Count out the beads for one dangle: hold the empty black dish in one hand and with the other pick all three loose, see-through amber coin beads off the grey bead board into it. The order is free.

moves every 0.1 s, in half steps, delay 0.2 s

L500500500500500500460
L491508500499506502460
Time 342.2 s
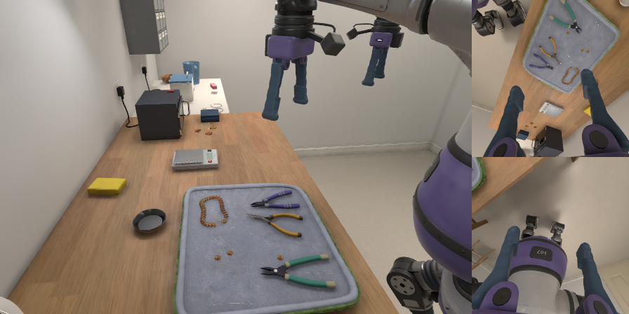C529 R601547452500600500563500578100e663505502 L524542375500600500437500422100e572505314

L477520498500514504460
L460534496500522509460
L449546495499530511460
L440554495498536513460
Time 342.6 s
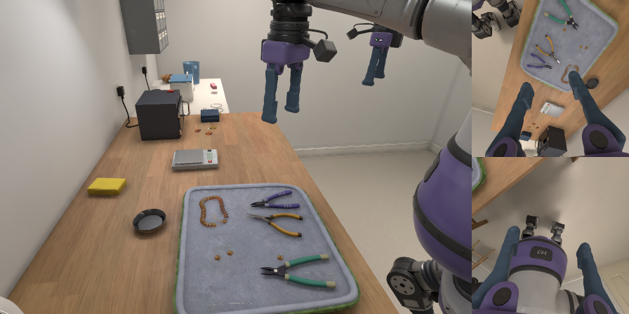C529 R601547452500600500563500578100e663505502 L519546375496600500430497429060e570507314

L431560495499542515472
L429564494498546517500
L429564494498548519500
L429560494498548519500
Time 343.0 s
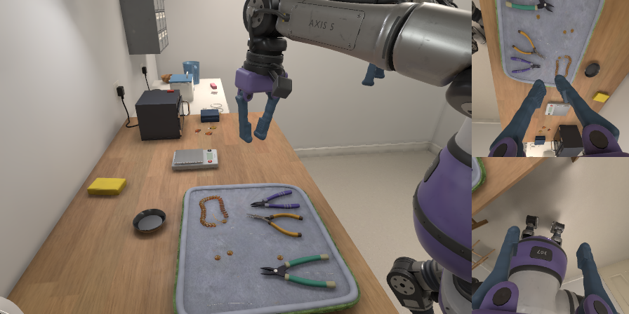C529 R601547452500600500563500578100e663505502 L505560374486599502412489454018e565514313

L429560494498546517500
L429562494498546517500
L429562494499548520500
L431560495499548520500
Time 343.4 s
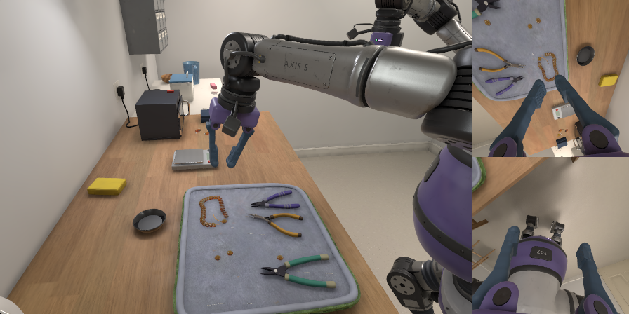C529 R601547452500600500563500578100e663505502 L489574373475597507404476489018e561521314

L431560495498546517500
L432558498498546517500
L435556497501544516500
L440552495499538515500
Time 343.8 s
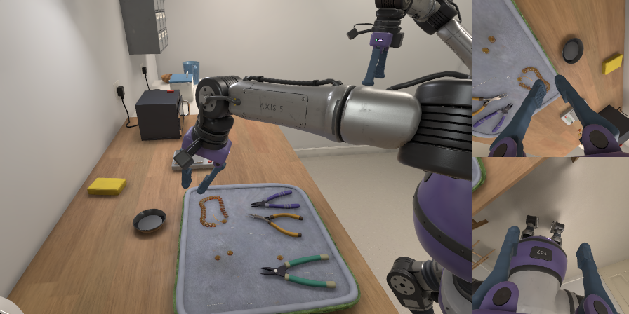C529 R601547452500600500563500578100e663505502 L474587372468593516410464524018e556529316

L448546497500532513500
L455538500501528512500
L460534500499524511500e482518527
L467528499500520509500e488510525
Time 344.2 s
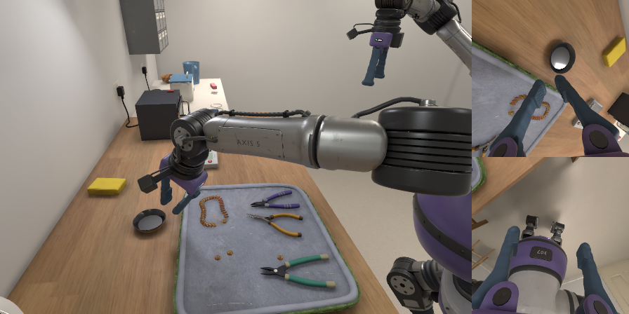C529 R601547452500600500563500578100e663505502 L462598371464590525423457546018e552536320

L477518498500514504500e491512518
L486512497500508504500e494504513
L491508500501504503500
L495502502499502502500
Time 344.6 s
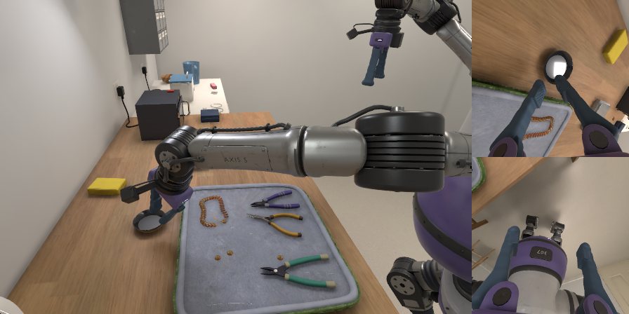C529 R601547452500600500563500578100e663505502 L456603371464588529430453555018e549538325

hold
hold
L500502500
L498518499
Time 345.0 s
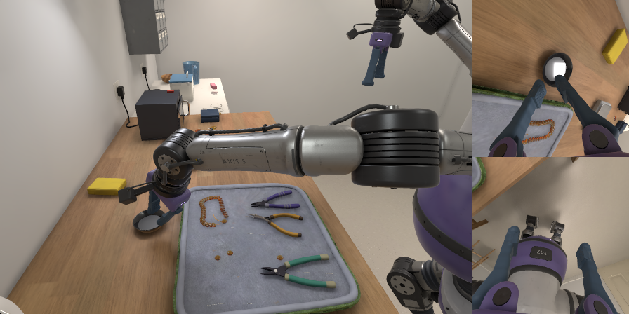C529 R601547452500600500563500578100e663505502 L456603371463588529431453555018e549538326

L496532500
L495536502e494510513
L494536504503500499500e492500525
L496530505e492494530
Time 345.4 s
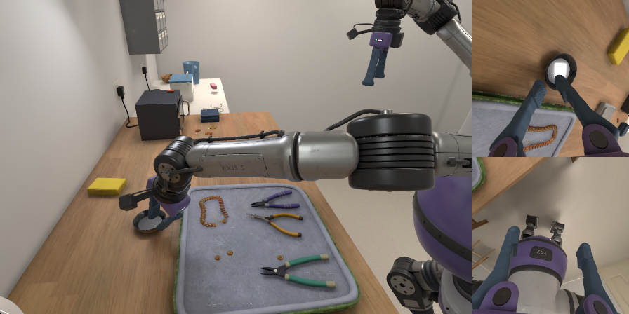C529 R601547452500600500563500578100e663505502 L455609371463588529431453555018e548540327

L496520503e494492526
L497510501
hold
L497510501498500499482
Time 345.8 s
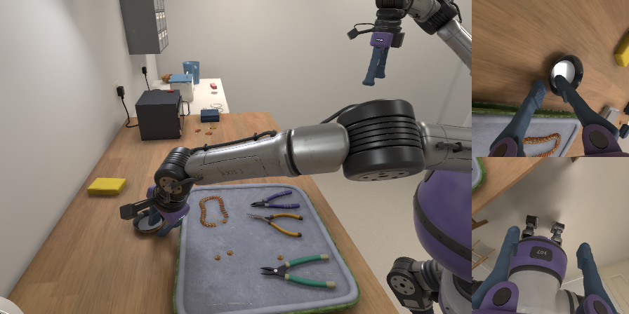C529 R602547452500600500563500578100e663505502 L454612372463588530431453555018e547538332

hold
hold
hold
hold
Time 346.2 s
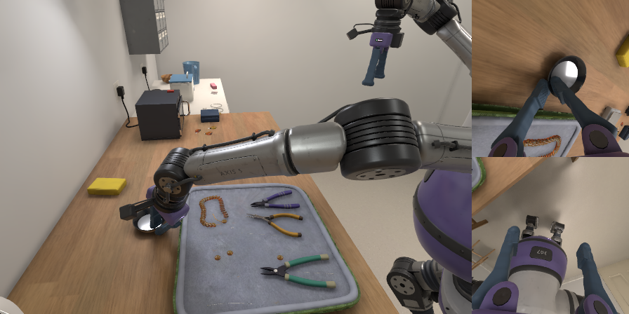C529 R601547452500600500563500578100e663505502 L454613372464588529431453555004e547538333

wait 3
L500496500
L500480500
L504458502500502500500
L514442503500506500500
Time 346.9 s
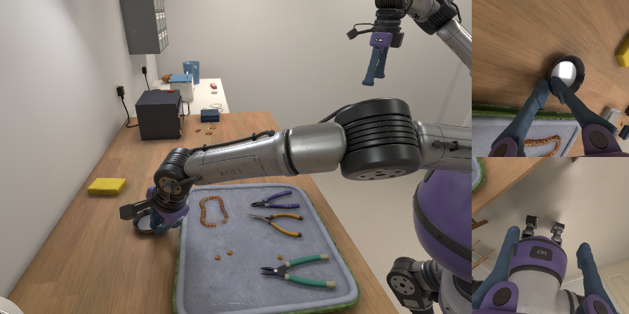C529 R601547452500600500563500578100e663505502 L454612372464588529431453555004e547538333

R494506495499502502460 L537448511500514500500
R479518483496502505460 L563468522500524500500
R464530474493504505460 L581488526500532500500e529472445
R451540463491506509460 L589498528501536498500e528482447
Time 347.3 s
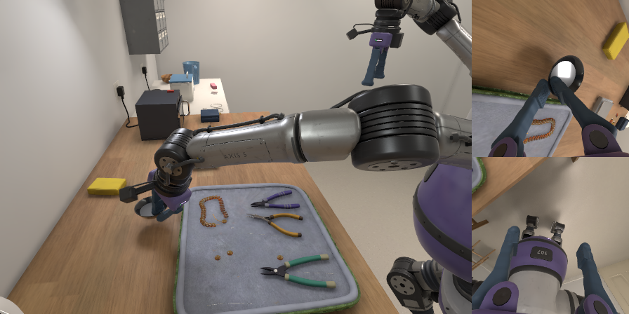C529 R600548451499600499563501577099e661506501 L460601374466588532436453561004e551530325

R441550456489508513460 L588500530501536498500e526494451
R435554451489510514460 L588502530501536498500e525500454
R431556449487510514477 L589502528501536498500e522502460
R430556448487510514500 L589502528500536500500
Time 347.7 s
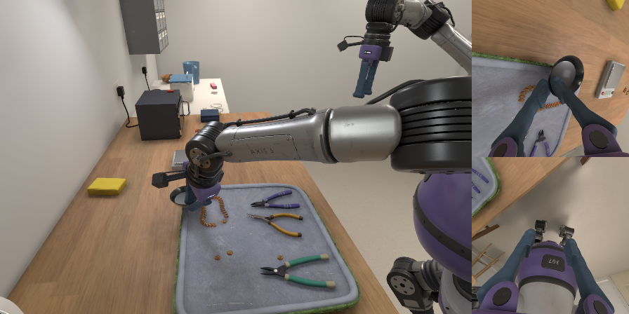C529 R588558443492599492567511574027e653511497 L479601380475588540454453575003e557528314

R431556449489510514500 L587502527500536500500
R431556449489510514500 L586500529501536498500
R431556449487508514500 L587502527501536498500
R431556449486508515500 L587502527501536498500e511506483
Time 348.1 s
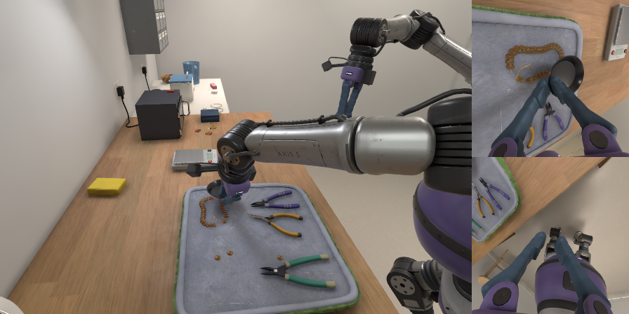C529 R573570431481597485570524567018e643519491 L499601386487588545476453585003e561530306

R437552451489510514500 L583500525501534498500e508504488
R441548456489510513500 L579500525500532500500
R448540461489508513500 L570502521500528500500
R456536467490506511500 L562500519500524500500
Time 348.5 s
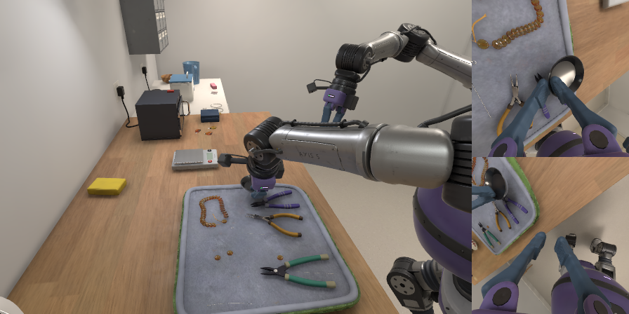C529 R558582420471593477572537559018e635528483 L518601392499588547499453588003e563531303

R464528474494504508500e484522474 L554498517501522498500
R472522480495504506500e487512476 L545500513501518498500
R480516486e494510486 L535502510500514500500
R486508491498502504500 L527500509500510500500
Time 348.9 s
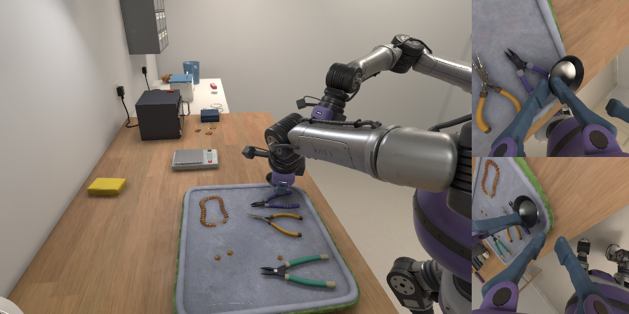C529 R549590413464589473572545554018e631533477 L531601396508588547515453587003e564532302

R493504496 L517500506499506497500
hold
L500500500
L500500500502500501500
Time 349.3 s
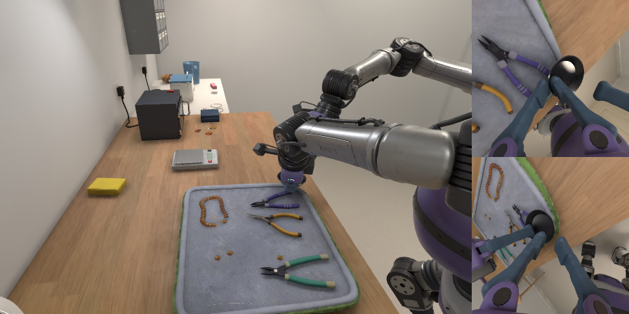C529 R547592412462588473571547552018e630534476 L536601397512588546521453586003e563531303

hold
hold
R497516496
R495532493498500499500
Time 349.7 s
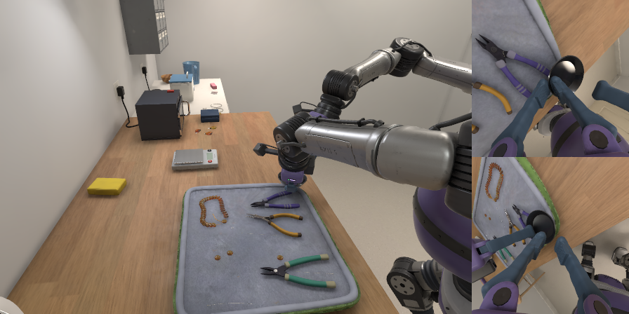C529 R547592412462588473571547552018e630534476 L536601397512588546521452585003e564532302

R493536492
R492532494
R494528495
R497520496
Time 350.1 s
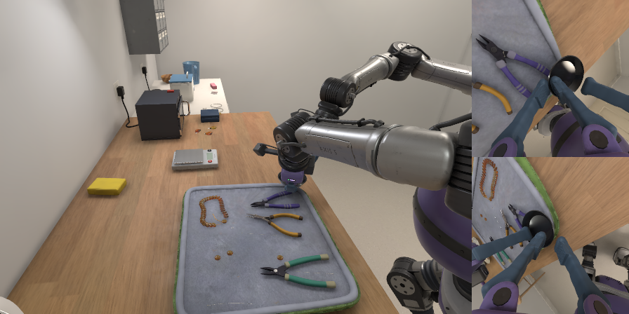C529 R545598410463588472572547552018e629539474 L536601397512588546521452585003e564532302

R498510499
hold
hold
R500500500500500500482
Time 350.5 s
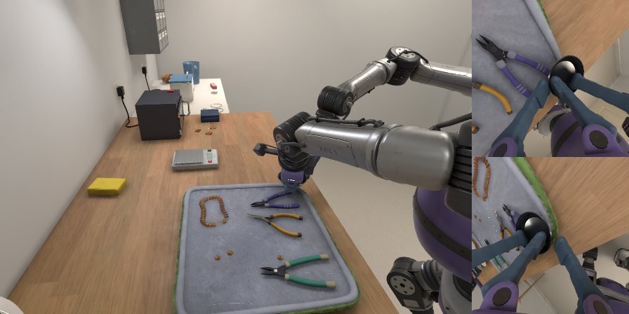C529 R545602410462588472571547552018e628540473 L536601397512588546521452585003e564532302

hold
hold
hold
hold
hold
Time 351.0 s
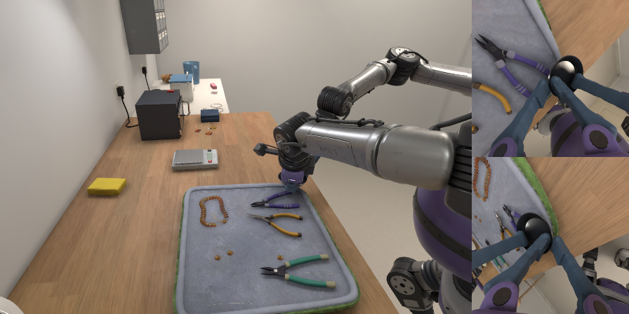C529 R545602410462588472572547552003e628540473 L536601397512588546521452585003e564532302

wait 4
L498498499499500502512
hold
hold
hold
L500490496
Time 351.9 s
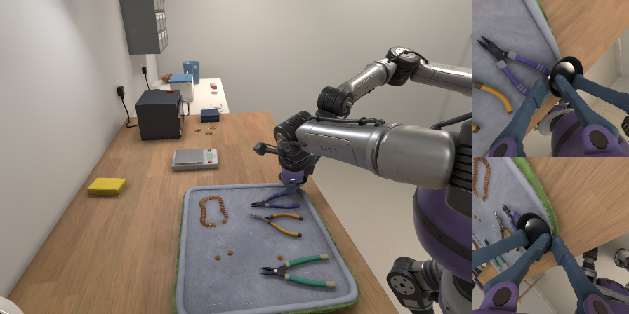C529 R545602410463588472572547552003e628540473 L536601397511588546522453585018e564531302

L497472488
R500498500 L484466470494496499500
L465474449487488498500
L447490434482484500500e512494490
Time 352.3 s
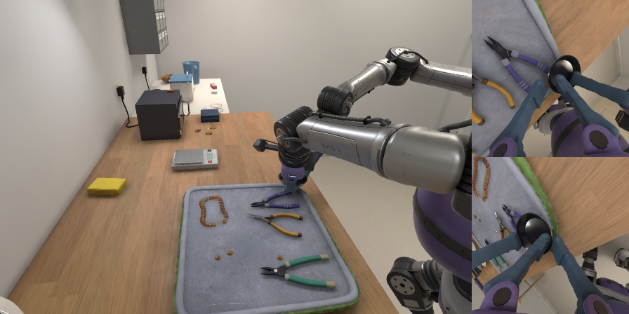C529 R545602410462588472572547552003e628540473 L534596394510589545520454587018e566532300

L437506425476480499500
L433512423473478500500
L432516420472478502500
L432516420472478502500
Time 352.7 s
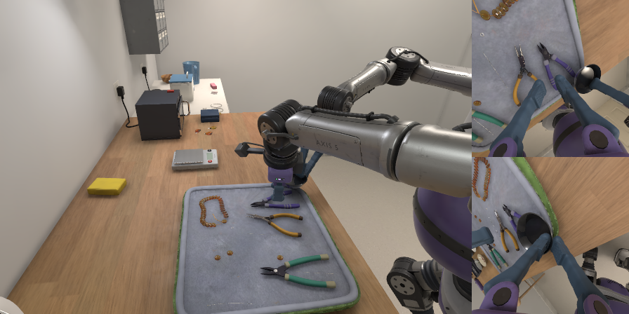C529 R545602410462588472572547552003e628540473 L521596378505595531507469595018e567530299

L435514424475478501500e492472525
L440512431477480502500
L447510439479482501500
L455508447482486500500
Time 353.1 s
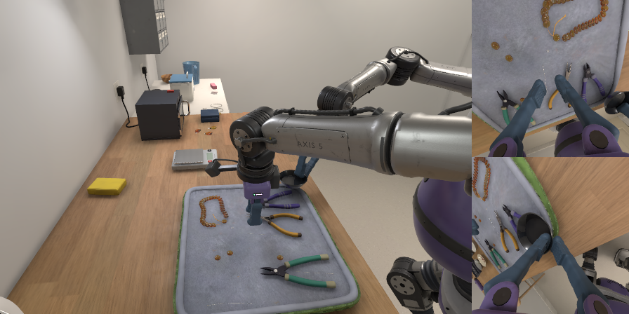C529 R545602410462588472572547552003e628540473 L507599361501599513491487599018e565526303

L463508457484488501500
L473506469488492501500
L483502480493494501500
L490500488
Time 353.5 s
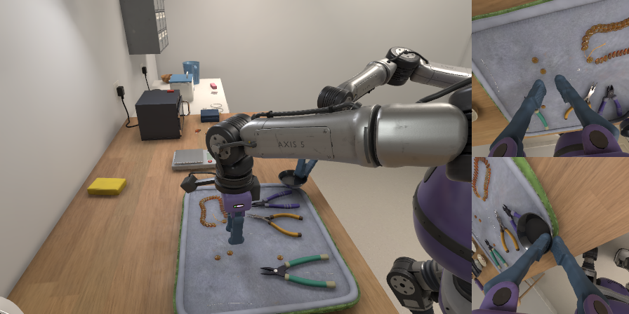C529 R545602410462588472572547552003e628540473 L498601352500600502482498598018e563524308

L495502493497498501500
L497502496
L498500499
hold
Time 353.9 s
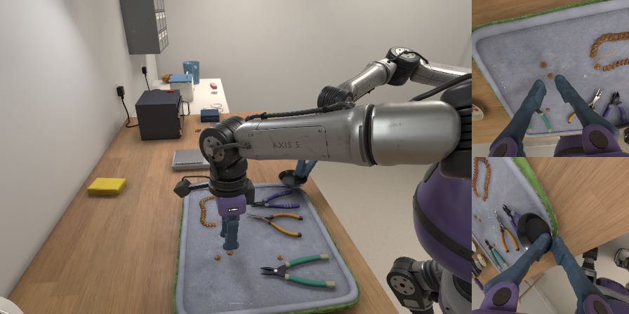C529 R545602410462588472572547552003e628540473 L497601350500600500480500598018e562524309

hold
L502512501
L504526502500502500500
L502532501e494506504
L500530500e493504505
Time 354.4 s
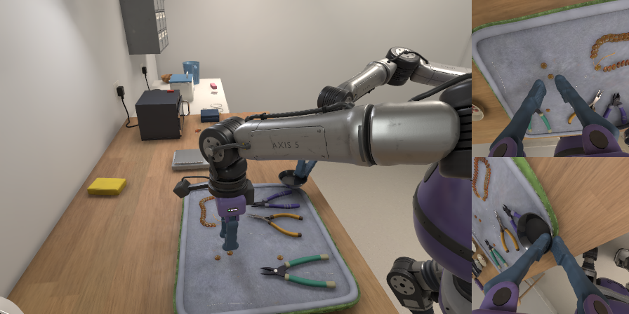C529 R545602410462588472572547552003e628540473 L497603350500600500480500598018e562525309

L500526500e494506504
L500524500e495510502
L500518500e497506501
L500516500
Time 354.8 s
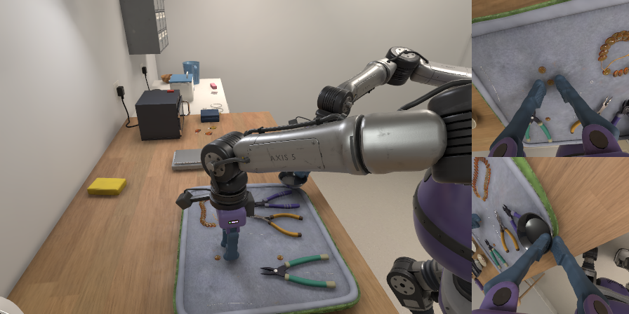C529 R545602410462588472572547552003e628540473 L497609350500600500481500598018e560527310

L500516500501500498491
L500516500501500498491
L500516500500500500491
L500516500500500500496
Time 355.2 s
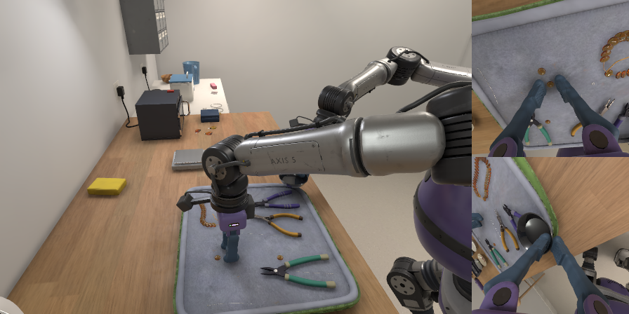C529 R545602410462588472571547552003e628540473 L497610350500600500481500598013e560527310

hold
hold
hold
L501514498501500498497
L501510498
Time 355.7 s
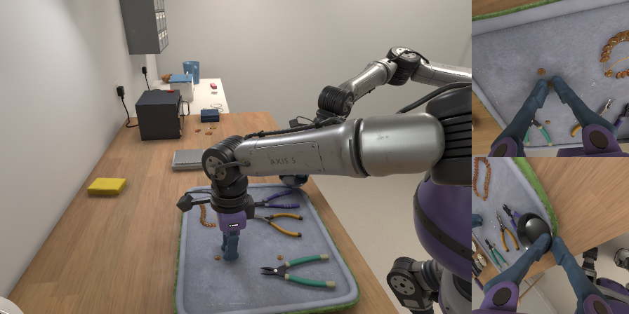C529 R545602410462588472571547552003e628540473 L497610350499600500481500598008e560527310

L501498498
L505484504
L512464517500498500500
L525454535501494498500
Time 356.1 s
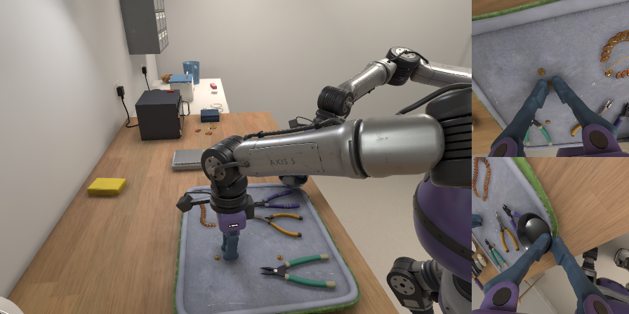C529 R545602410463588472572547552003e628540473 L497609350500600500481500598008e561526309

L539460552503492495500
L549470568504490493500e504468520
L556480576504488493500e500468527
L559484580504486491500e499472529
